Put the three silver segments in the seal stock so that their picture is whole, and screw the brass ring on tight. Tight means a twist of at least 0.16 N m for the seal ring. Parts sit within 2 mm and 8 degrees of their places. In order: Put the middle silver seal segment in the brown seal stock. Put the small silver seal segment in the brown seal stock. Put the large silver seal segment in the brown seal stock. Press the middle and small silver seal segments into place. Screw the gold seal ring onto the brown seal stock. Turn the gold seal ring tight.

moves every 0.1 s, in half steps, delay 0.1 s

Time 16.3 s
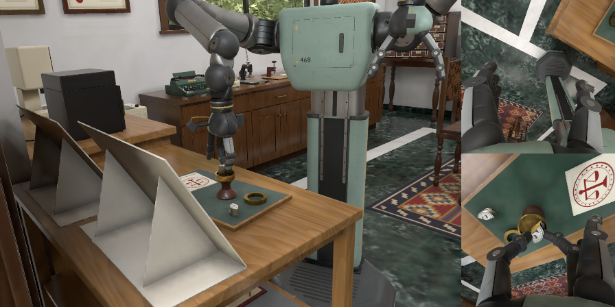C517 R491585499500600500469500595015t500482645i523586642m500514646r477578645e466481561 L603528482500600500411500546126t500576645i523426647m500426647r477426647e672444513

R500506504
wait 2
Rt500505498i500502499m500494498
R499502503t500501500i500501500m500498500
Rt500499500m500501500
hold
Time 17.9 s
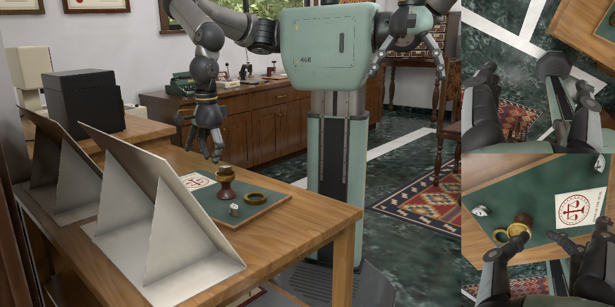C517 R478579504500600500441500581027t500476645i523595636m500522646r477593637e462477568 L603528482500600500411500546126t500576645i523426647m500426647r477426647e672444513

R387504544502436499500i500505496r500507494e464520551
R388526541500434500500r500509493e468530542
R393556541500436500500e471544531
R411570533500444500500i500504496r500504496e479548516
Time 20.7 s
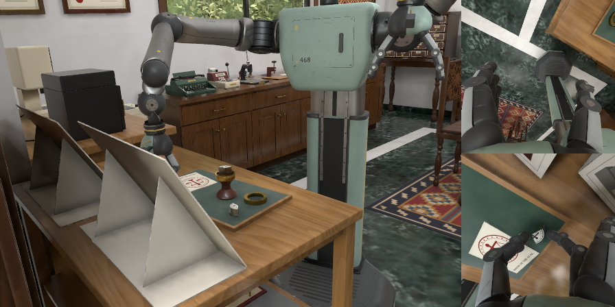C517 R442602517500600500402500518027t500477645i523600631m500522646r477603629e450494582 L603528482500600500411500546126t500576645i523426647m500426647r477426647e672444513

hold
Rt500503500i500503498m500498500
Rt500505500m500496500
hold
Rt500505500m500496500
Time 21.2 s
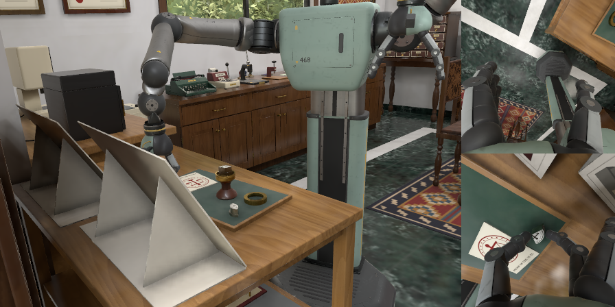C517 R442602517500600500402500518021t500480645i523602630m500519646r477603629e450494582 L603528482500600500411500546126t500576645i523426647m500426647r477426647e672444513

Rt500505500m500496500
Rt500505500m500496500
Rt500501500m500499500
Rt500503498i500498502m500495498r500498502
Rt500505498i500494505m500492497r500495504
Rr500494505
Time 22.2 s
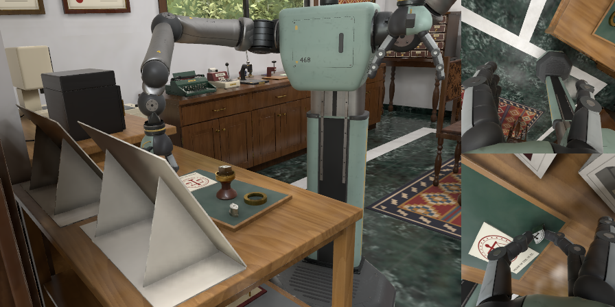C517 R442602517500600500402500518015t500483645i523595636m500516646r477595636e450494582 L603528482500600500411500546126t500576645i523426647m500426647r477426647e672444513

Rt500506498i500496503m500491497r500493504
R503490501500504500500i500497502r500493504
R504474500500506500500i500498501r500493504
R523454492498530501500i500499501r500493504
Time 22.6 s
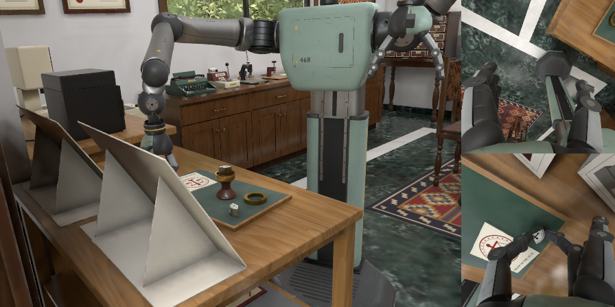C517 R443599517500600500402500520014t500484645i523589640m500516646r477585641e450493583 L603528482500600500411500546126t500576645i523426647m500426647r477426647e672444513

R555436480498570501500i500498501r500493504
R582426466500598500500i500497501
R597428460500606500500
R602434458500606500500i500497502e527484452
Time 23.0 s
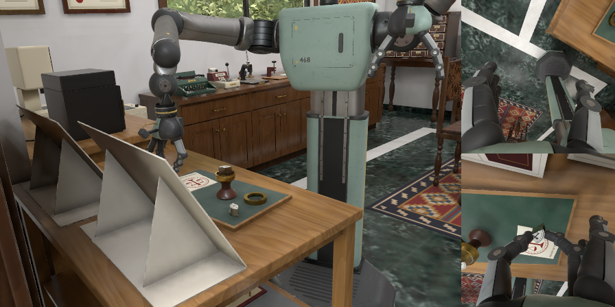C517 R455587511500600499427500568014t500484645i523586642m500516646r477579645e450491582 L603528483500600500411500546126t500576645i523426647m500426647r477426647e672444513

R600440459500606500500i500495503e534482444
R600446459500606500500e535488443
R596468463500602500500i500498501e537498442
R594486464500600500500e543490441
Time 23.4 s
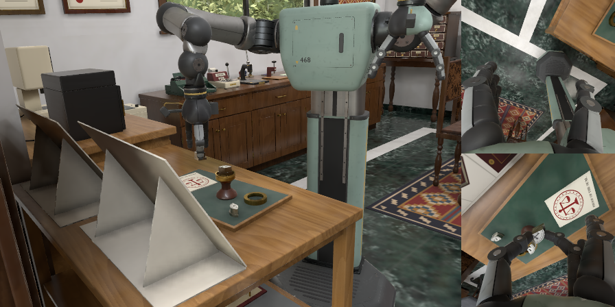C517 R479575501499600500506501600014t500484645i523581644m500516646r477578645e458487569 L603528482500600500411500546126t500576645i523426647m500426647r477426647e672444513

R579496470500600500500e546478446
R562496476500604500500e545472456
R540502486500608500500e535470472
R518510495497612499500e524476485
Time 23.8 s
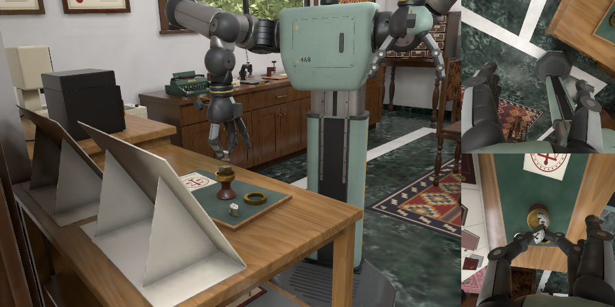C517 R493574495499600500566500575014t500484645i523582644m500516646r477578645e465483561 L603528482500600500411500546126t500576645i523426647m500426647r477426647e672444513

R503516501497608499500e504500495
R497520504500592500500e497520495
R499516503500564500500e501514493
R499510503500530500500e506496495
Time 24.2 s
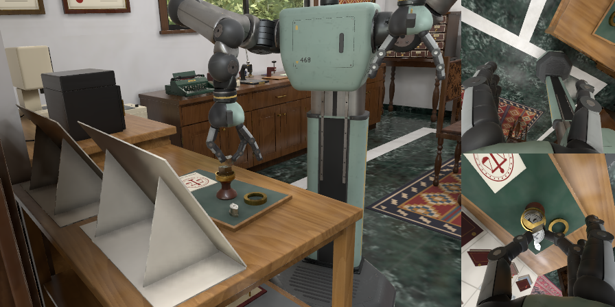C517 R494578495500600501599500511014t500484645i523582644m500516646r477578645e468482559 L603528482500600500411500546126t500576645i523426647m500426647r477426647e672444513

R501502502500510500500e505492497
Re504496498
hold
hold
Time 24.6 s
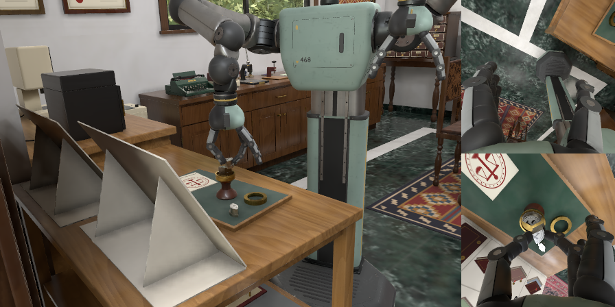C517 R494579494500600501600500502014t500484645i523582644m500516646r477578645e469481558 L603528482500600500411500546126t500576645i523426647m500426647r477426647e672444513

R499498503
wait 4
R500498504
hold
R499498503
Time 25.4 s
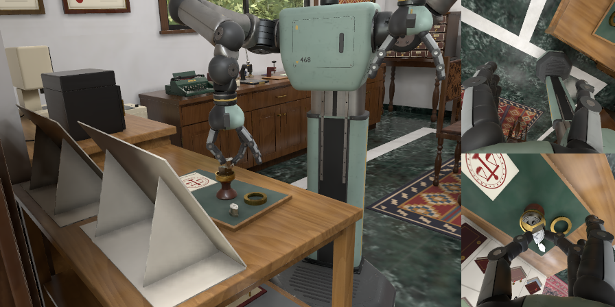C517 R494579495500600501600500503014t500484645i523582644m500516646r477578645e468481558 L603528482500600500411500546126t500576645i523426647m500426647r477426647e672444513

hold
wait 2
R500500504497500499500
R502502504
R502504504499500498500
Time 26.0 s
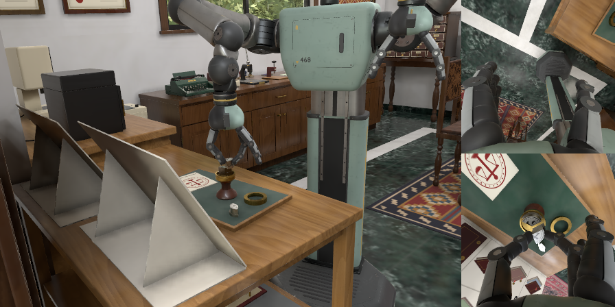C517 R494580495500600500600500503014t500484645i523582644m500516646r477578645e468481559 L603528482500600500411500546126t500576645i523426647m500426647r477426647e672444513

R501508502499498498500
R499510503
R499510503
R497508504
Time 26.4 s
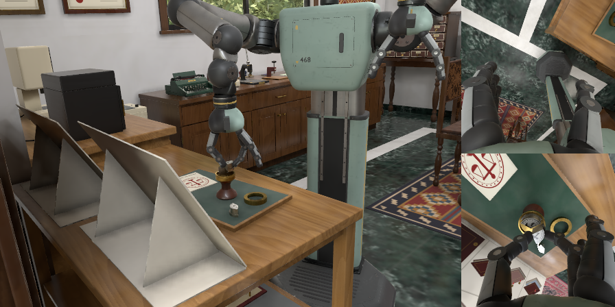C517 R494582495501600500600499503014t500484645i523582644m500516646r477578645e467483559 L603528482500600500411500546126t500576645i523426647m500426647r477426647e672444513

R497506506
R497506506
R497508504
R499508503
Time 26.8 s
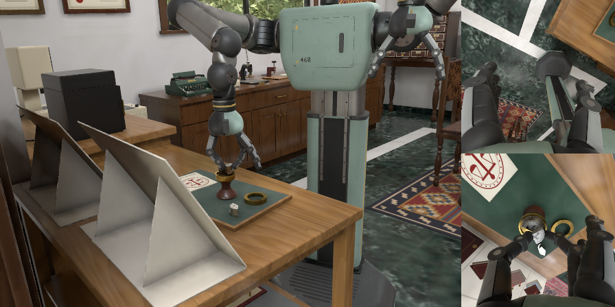C517 R493584495501600499600499503014t500484645i523582644m500516646r477578645e467484559 L603528482500600500411500546126t500576645i523426647m500426647r477426647e672444513

R499510503
R499508503
hold
hold
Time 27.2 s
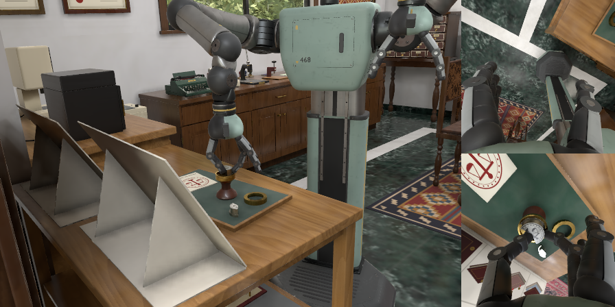C517 R493586495501600500600499504014t500484645i523582644m500516646r477578645e467485559 L603528482500600500411500546126t500576645i523426647m500426647r477426647e672444513

hold
R502500504t500504499i500499500m500494498
Rt500501500i500499500m500499500
R499500503t500499500i500501500m500501500
R499500503i500501500
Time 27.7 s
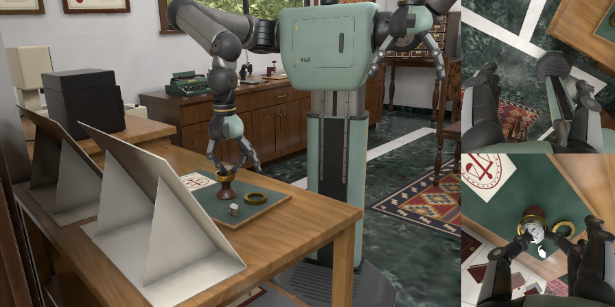C517 R493586495501600499600499503016t500482645i523582644m500517646r477578645e467485559 L603528482500600500411500546126t500576645i523426647m500426647r477426647e672444513

Rt500499500m500501500
R501494502t500499500m500502500
R499474503t500496499m500505500
R500456500500506500500t500490499i500509494m500509500r500511494
R503464485500532500500t500488500i500511493m500511501r500514492
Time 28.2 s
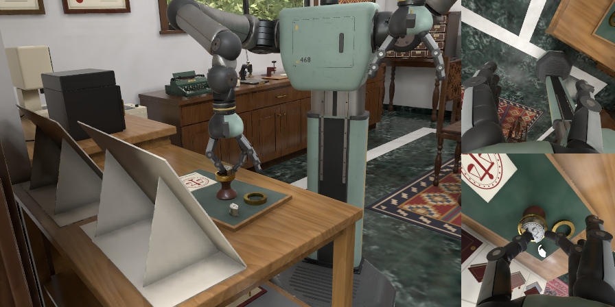C517 R493583495501600499600499503022t500480645i523582644m500520646r477579645e467483560 L603528482500600500411500546126t500576645i523426647m500426647r477426647e672444513

R506482468500560500500t500488500i500512492m500511500r500514492
R510496445500584500500i500512491m500507500r500513491e538514457
R512504428500598500500i500510492r500510492e560510441
R513528421499602503500r500505495e566534436
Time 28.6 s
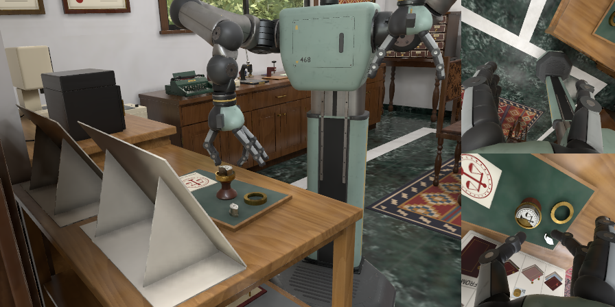C517 R494579488501600499593499463043t500469645i523595636m500530646r477595636e471484555 L603528483500600500411500546126t500576645i523426647m500426647r477426647e672444513

R512554424499602503500i500504496r500504497e566564436
R509572441498590501500i500502498r500505495e558574447
R507568458498572501500
R503544480498542501500r500504496
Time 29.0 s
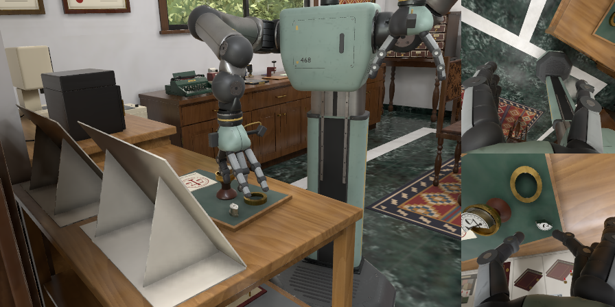C517 R496591471500600500538500408047t500467645i523602629m500532646r477598633e487498540 L603528482500600500411500546126t500576645i523426647m500426647r477426647e672444513

R501516497497516499500r500502498
hold
Rr500502498
hold
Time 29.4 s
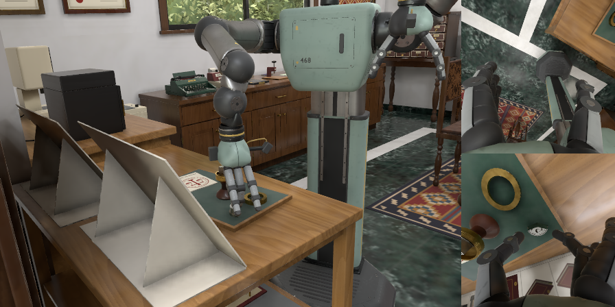C517 R497595469500600499526499403047t500467645i523602629m500532646r477597634e487500539 L603528482500600500411500546126t500576645i523426647m500426647r477426647e672444513

hold
hold
hold
R499498503
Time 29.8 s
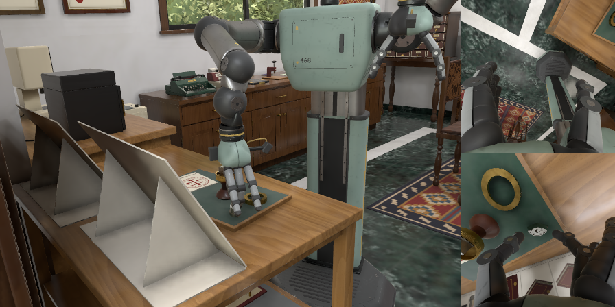C517 R497595469500600499526499403047t500467645i523602629m500532646r477595635e487500539 L603528482500600500411500546126t500576645i523426647m500426647r477426647e672444513

Rr500505496
R499502503
R500512504r500504497
R498522505r500504496
R498524505r500503497
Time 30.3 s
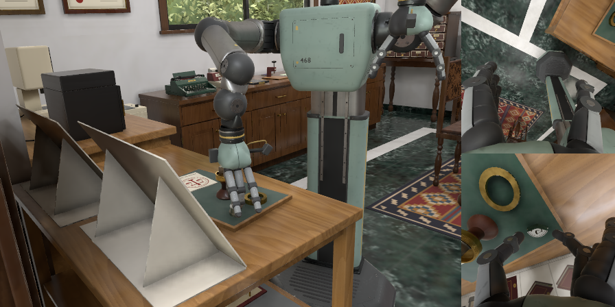C517 R497597469500600499526499404047t500467645i523602629m500532646r477599632e488501539 L603528482500600500411500546126t500576645i523426647m500426647r477426647e672444513

R497520504r500503497
R499512503
R499506503
hold
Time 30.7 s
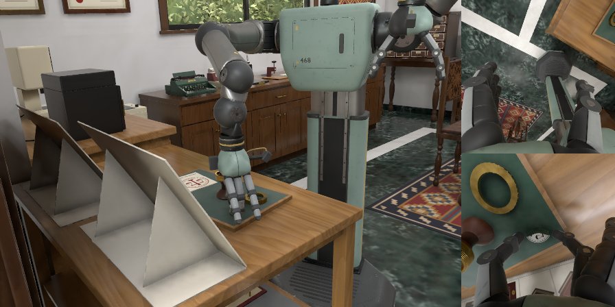C517 R496601469500600499526499403047t500467645i523602629m500532646r477602629e488504539 L603528482500600500411500546126t500576645i523426647m500426647r477426647e672444513

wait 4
Rt500503500m500497500
Rt500506500m500493500
Rt500510500m500490500
Rt500511500m500489500
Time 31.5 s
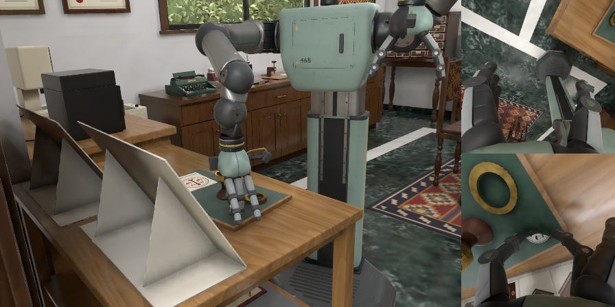C517 R496601469500600499526499404040t500470645i523602629m500528646r477602629e488504539 L603528482500600500411500546126t500576645i523426647m500426647r477426647e672444513

Rt500502499i500500501m500497499r500499501
Rt500504498i500497503m500492497r500495504
Ri500494505m500491497r500494505
Rt500507498i500494505m500489497r500494505
Ri500494505m500490498r500494505
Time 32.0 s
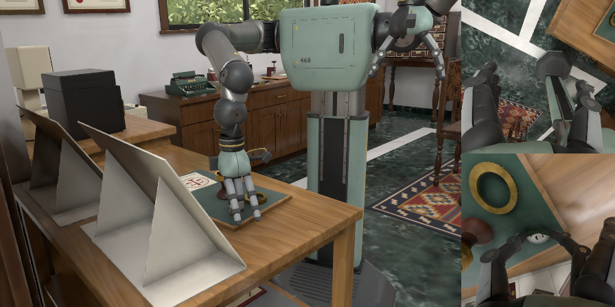C517 R496602469500600499526499404035t500472644i523600631m500525646r477599632e488504539 L603528482500600500411500546126t500576645i523426647m500426647r477426647e672444513

R500498504t500507499i500494505r500494505
Ri500493505r500493505
R500482504501496502500i500493505r500493504
R499452503501490502500i500494504r500494504
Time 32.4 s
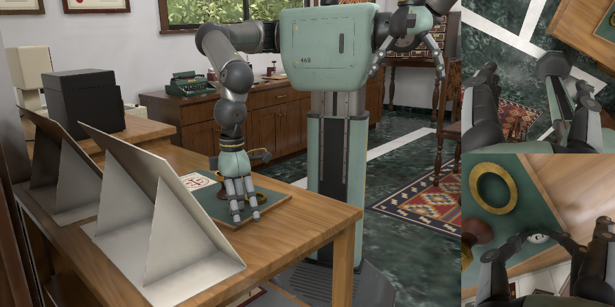C517 R496601469500600499526499404035t500473645i523593637m500525646r477592638e488504539 L603528482500600500411500546126t500576645i523426647m500426647r477426647e672444513

R497416511498484501500i500494503m500490497r500494504
R490382528498480501500i500497502r500493504e470410529
R483390550500478500500i500497502r500497502e462408540
R478424570500478500500i500496502e447434553
